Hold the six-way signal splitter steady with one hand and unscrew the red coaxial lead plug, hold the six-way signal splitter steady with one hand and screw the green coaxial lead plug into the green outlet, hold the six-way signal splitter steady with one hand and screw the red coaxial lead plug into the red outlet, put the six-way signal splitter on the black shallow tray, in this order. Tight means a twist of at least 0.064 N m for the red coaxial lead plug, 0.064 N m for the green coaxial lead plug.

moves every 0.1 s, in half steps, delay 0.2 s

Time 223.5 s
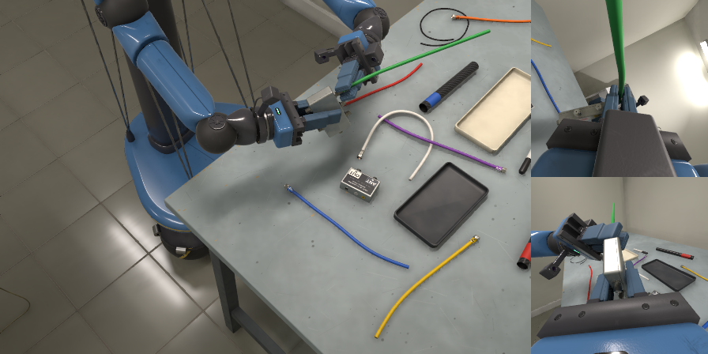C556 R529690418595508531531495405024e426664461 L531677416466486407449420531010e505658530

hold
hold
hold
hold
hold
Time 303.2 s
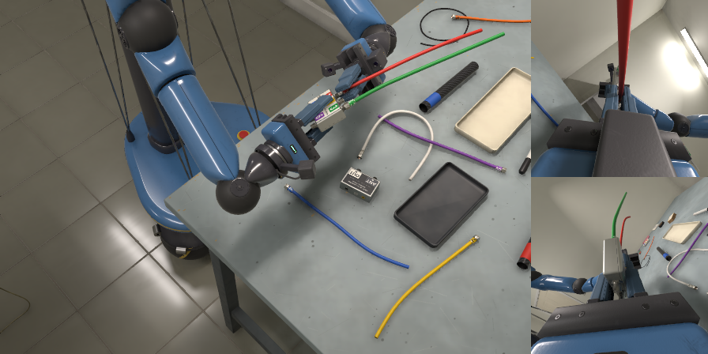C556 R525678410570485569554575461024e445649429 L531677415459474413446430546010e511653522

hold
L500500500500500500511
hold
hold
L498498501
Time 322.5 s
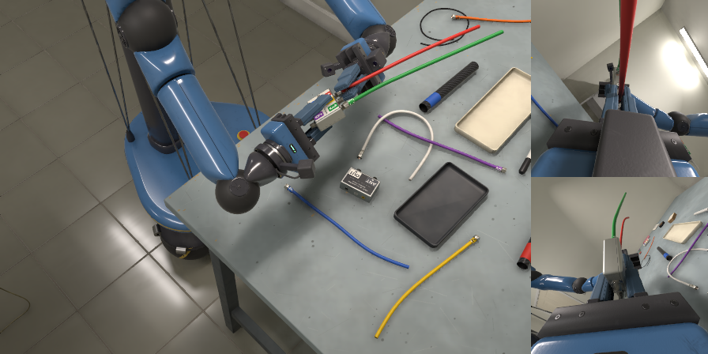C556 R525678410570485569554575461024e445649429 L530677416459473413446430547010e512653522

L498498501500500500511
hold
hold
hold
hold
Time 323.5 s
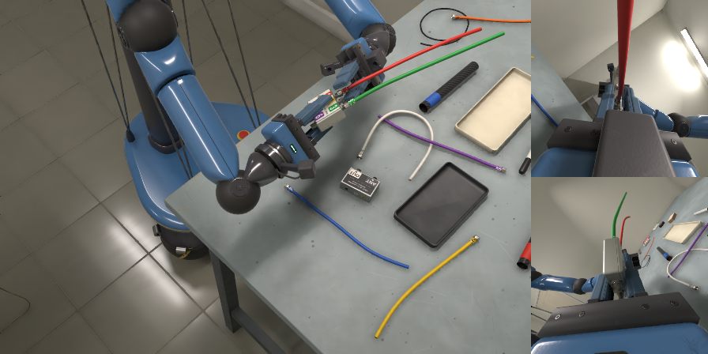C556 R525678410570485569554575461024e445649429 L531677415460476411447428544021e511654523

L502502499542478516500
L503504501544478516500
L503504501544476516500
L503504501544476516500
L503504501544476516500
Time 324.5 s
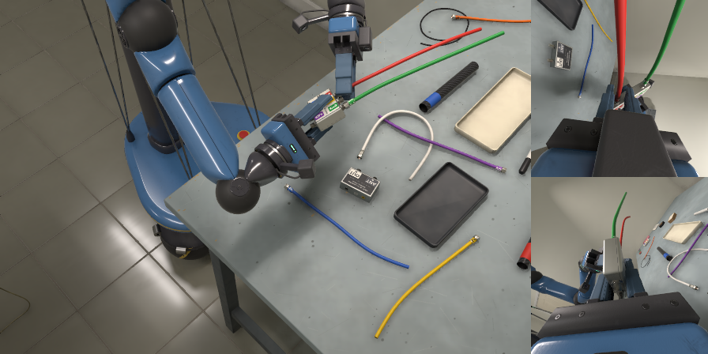C556 R525678410570485569554575461024e445649429 L531679415497547412472415455021e495662537

L504508507581458528500
L501508509587456531500
L498504511575462527500
L496500512558470519500
L497498509534484511500
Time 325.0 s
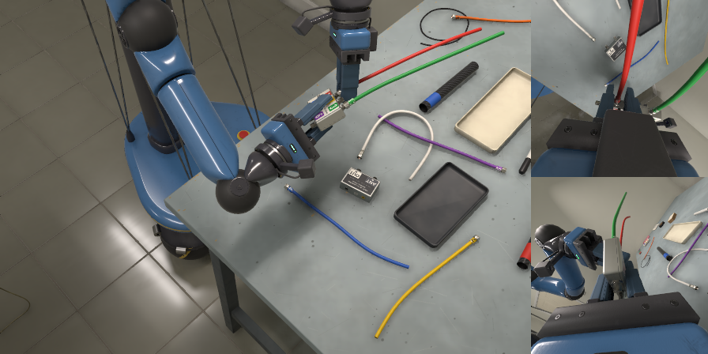C556 R525678410570485569554575461024e445649429 L532681417502594465516465408021e502651512

L499496506
L501498504501500502500
hold
hold
hold
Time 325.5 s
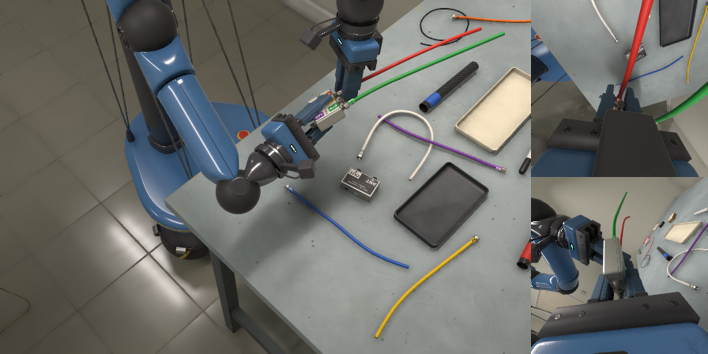C556 R525678410570485569554575461024e445649429 L532681419497599485528486405021e506641500

hold
hold
hold
L498498501500500500479
hold
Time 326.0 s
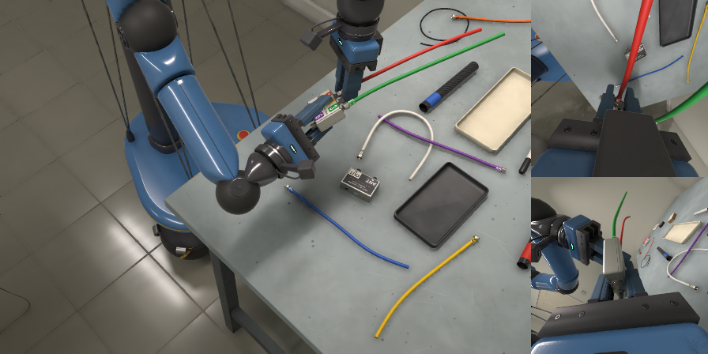C556 R525678410570485569554575461024e445649429 L532681418497599485527486405021e506641500

hold
hold
hold
hold
L501500502493504497500
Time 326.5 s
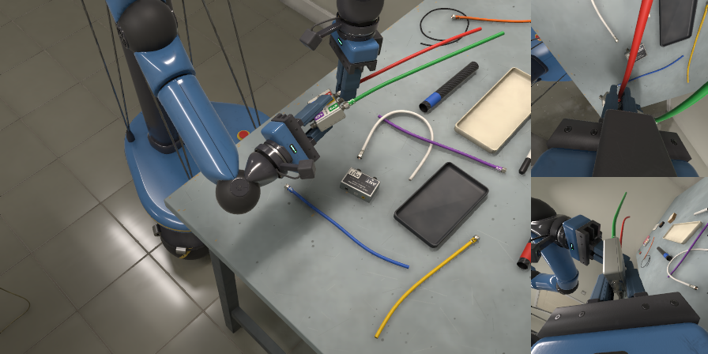C556 R525678410570485569554575461024e445649429 L532681418497599485527486405011e506641500

L500502500473514489500
L500502500450526483500
L501500497429538475500
L501498494420542469500
L499496496423540470500
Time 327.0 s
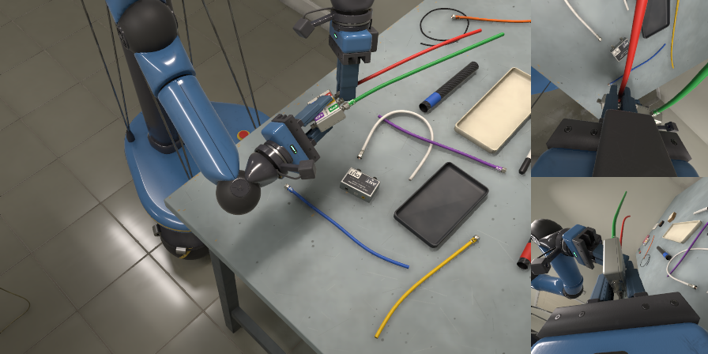C556 R525678410570486570554575461024e445649429 L532682417502591458511458410010e503649510

L498496494429538472500
L498496494439532476500
L499498496449526481500
L499498496455524482500
L499498498457522483500
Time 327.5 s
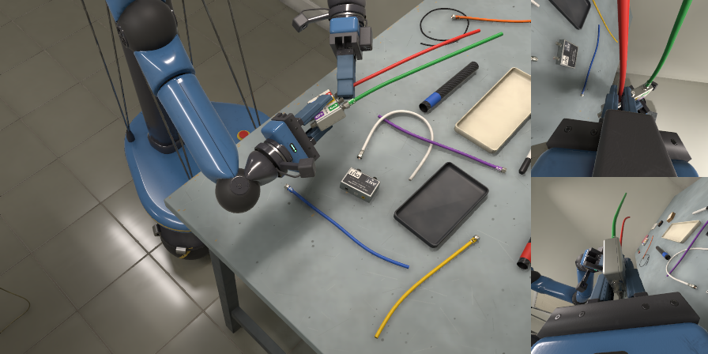C556 R525678410571487570553575460024e445650429 L532680416496543410470413460010e495662537

L497496499457522483500
L497496499456522484500
L499496498456522484500
L499496498457524483500
L497494499457522483500
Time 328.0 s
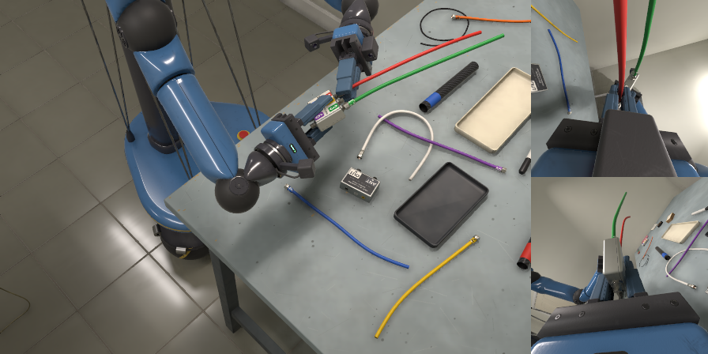C556 R525678410571487569553575460024e445650429 L531678415476500403451414512010e500661535

L496492501458520484500
L495492503465518487500
L497494502481510493500
hold
hold
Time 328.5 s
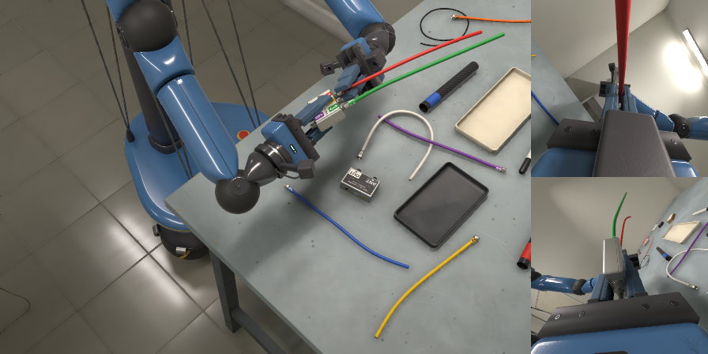C556 R525678410571485569554575461024e445650429 L531677416459474412446429546010e510654523

hold
hold
hold
L498498501
L498496501
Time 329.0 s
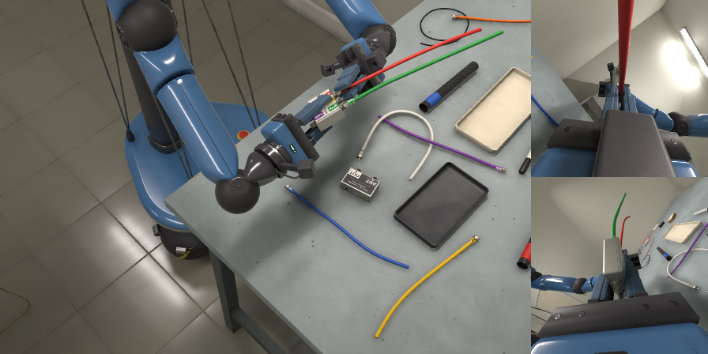C556 R525678410571485569554575461024e445649429 L530677416459474413446430547010e512653522

hold
hold
L498498501498500501500
hold
hold
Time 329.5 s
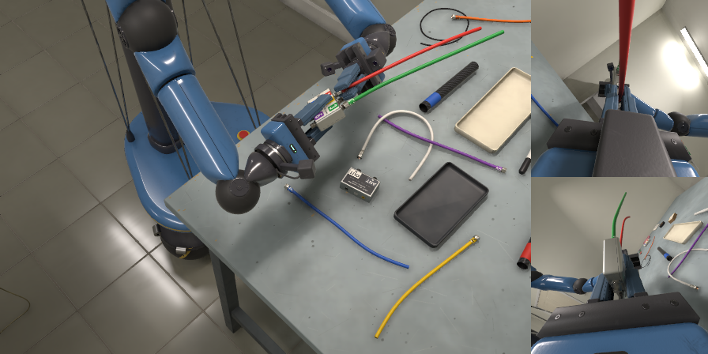C556 R525678410570485569554575462024e445649429 L530676416459474413446430546010e511653522

L499498498500500500511
hold
hold
hold
L498498501
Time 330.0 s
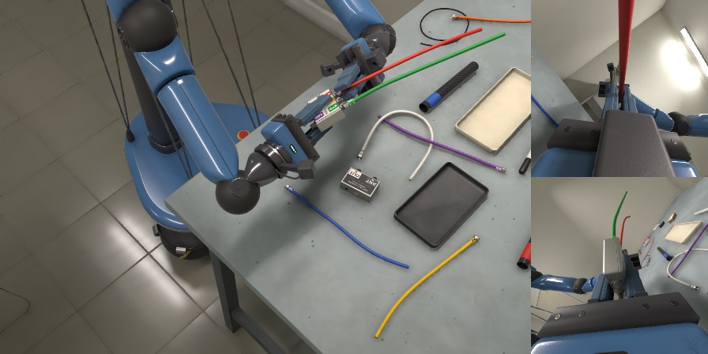C556 R525678410570485569554575461024e445649429 L530677416459474413446430546010e511653522

hold
L500500500503500501500
L500502500516494506500
L500504500529486512500
L500502500535480513500
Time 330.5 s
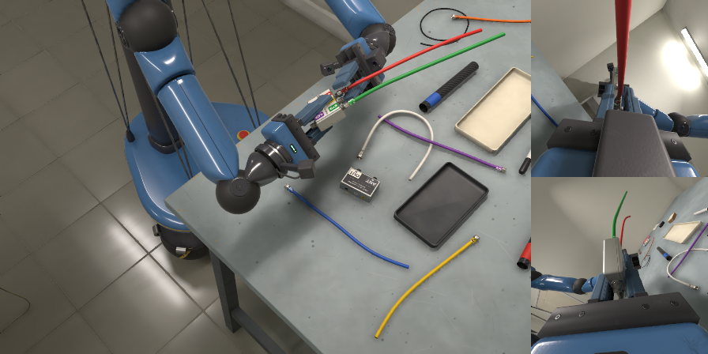C556 R525678410570485569554575461024e445649429 L530676415460476412446428544021e511654522

L501500502540478514500
L501504502544476516500
L503504501544476516500
L504504499544476516500
L502504499544478516500
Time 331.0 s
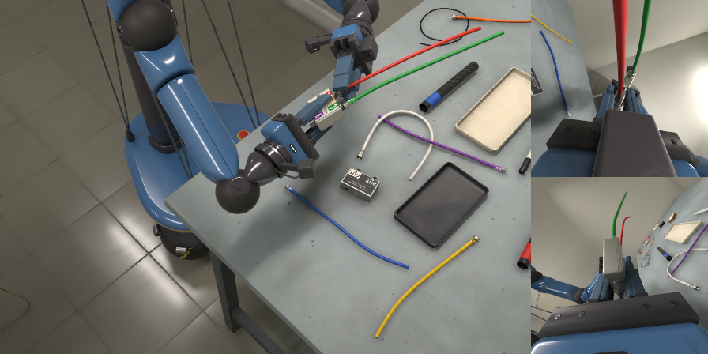C556 R525678410570485569554575461024e445649429 L531678415480508402453412503021e498662537

L503506501544476516500
L504506502545476518500
L502506503549474520500
L502508503560470523500
L503510505570464526500
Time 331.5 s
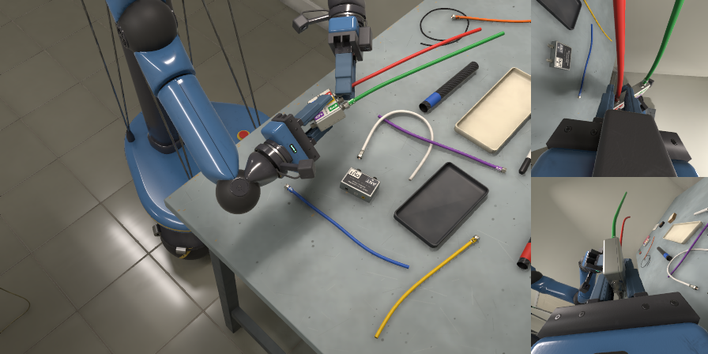C556 R525678410570485569554575461024e445649429 L532679415496547412472415456021e495662537

L504510507578458528500
L502510511586456529500
L499502513578460528500
L496498512560470523500
L497498509537484512500
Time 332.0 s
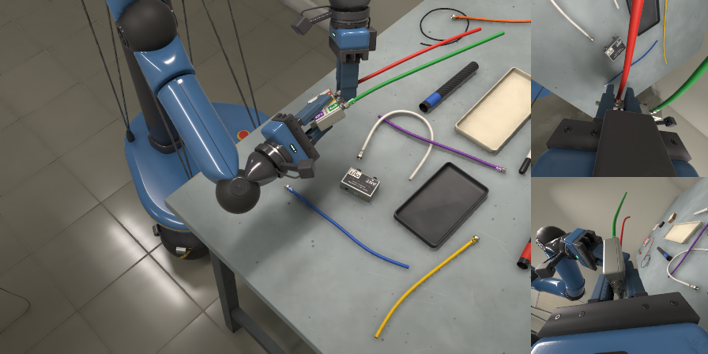C556 R525678410570485569554575461024e445649429 L532681417503593463515463408021e502652513

L499498506514494503500
hold
hold
hold
hold
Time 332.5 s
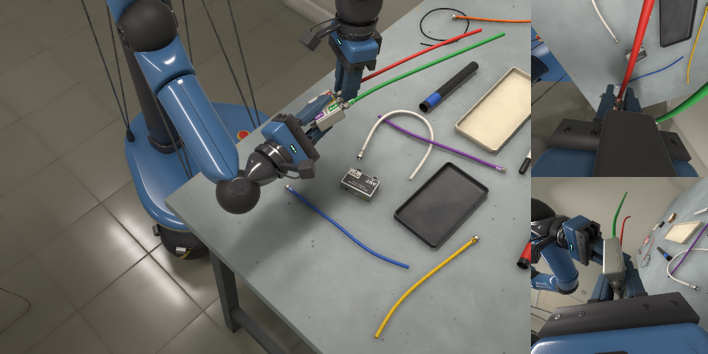C556 R525678410570485569554575461024e445649429 L532681419498599485528487405021e505641500

hold
L498498501500500500479
L498498501
hold
hold
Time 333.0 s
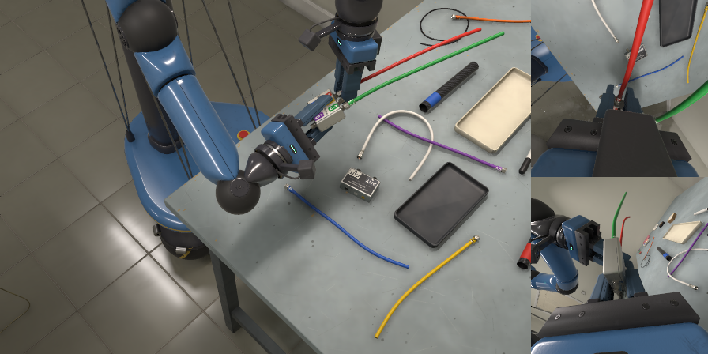C556 R525678410570485569554575461024e445649429 L532681418498599485528487405021e505641500

hold
hold
L500500500498502501500
L500500500482510495500
L501500502462520486500
